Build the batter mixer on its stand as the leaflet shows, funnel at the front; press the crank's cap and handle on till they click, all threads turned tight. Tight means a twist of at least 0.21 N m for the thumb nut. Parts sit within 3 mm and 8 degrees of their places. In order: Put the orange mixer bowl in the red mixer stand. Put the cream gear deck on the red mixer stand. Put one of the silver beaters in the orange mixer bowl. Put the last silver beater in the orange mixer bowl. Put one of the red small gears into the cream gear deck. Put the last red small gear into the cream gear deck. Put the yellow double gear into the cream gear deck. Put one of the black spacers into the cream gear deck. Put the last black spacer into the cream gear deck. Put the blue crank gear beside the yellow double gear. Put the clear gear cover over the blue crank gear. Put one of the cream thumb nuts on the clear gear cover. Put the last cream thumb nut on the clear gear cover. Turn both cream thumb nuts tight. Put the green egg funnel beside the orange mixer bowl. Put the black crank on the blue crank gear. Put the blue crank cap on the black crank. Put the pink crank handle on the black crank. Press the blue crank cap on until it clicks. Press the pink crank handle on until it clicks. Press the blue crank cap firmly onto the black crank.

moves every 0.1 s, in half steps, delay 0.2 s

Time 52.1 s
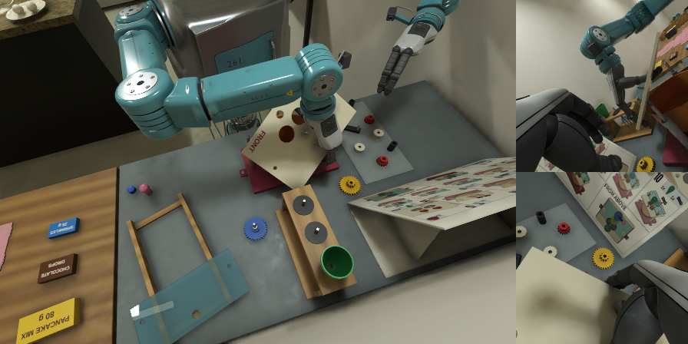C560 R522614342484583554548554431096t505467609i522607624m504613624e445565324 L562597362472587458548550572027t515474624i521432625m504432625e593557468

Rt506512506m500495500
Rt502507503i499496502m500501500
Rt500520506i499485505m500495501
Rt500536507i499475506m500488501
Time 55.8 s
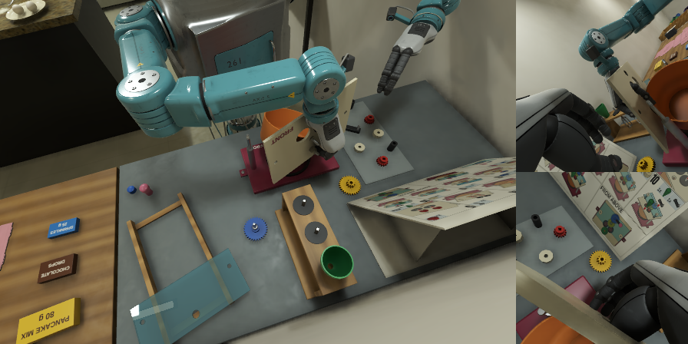C560 R524614340486583554547553430014t513535622i524560624m503567627e446565325 L562597362472586458548550572027t515474624i521432625m504432625e593557468

R504494491500506500500
R503494494501506502500
R506494494498506501500
R505496493498506501500i498483493m502483492
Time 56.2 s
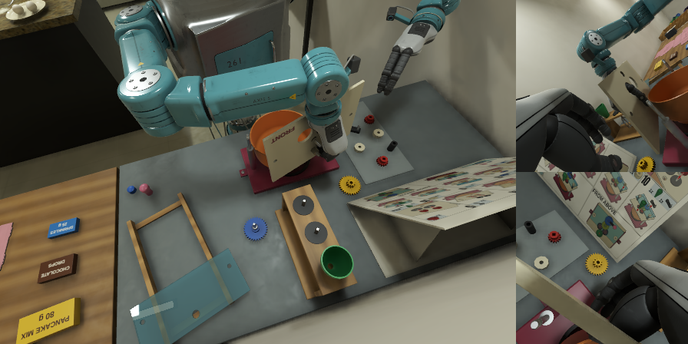C560 R525613338489583555544554428014t513534622i522559624m503566627e446564325 L562597362472587458548550572027t515474624i521432625m504432625e593557468

R505496493500506500500
R503496494500506500500
R503496494500506500500
R505496493500506500500t505533485
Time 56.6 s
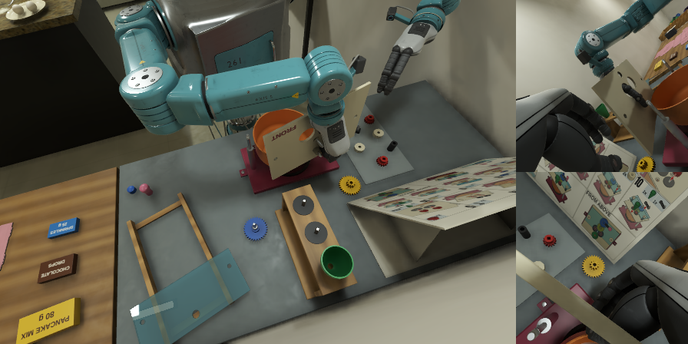C560 R527613336491583556540554426013t515533623i521559624m505564625e447564325 L562597362472586458548550572027t515474624i521432625m504432625e593557468

R505496493500506500500
R505496493498506501500
R503496494498506501500
R503496494i499484494m499485493
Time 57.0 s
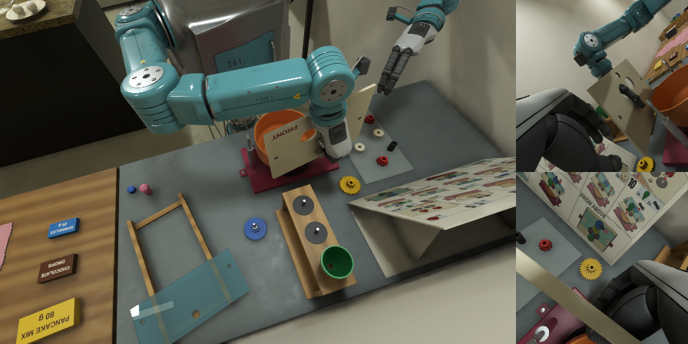C560 R528612335494583556537554424013t514533623i521559624m505563625e448564326 L562597362472586458548550572027t515474624i521432625m504432625e593557468

R503496494500504500500
R504498495500504500500
R503498496i501485494m501484492
R502498499501502502500
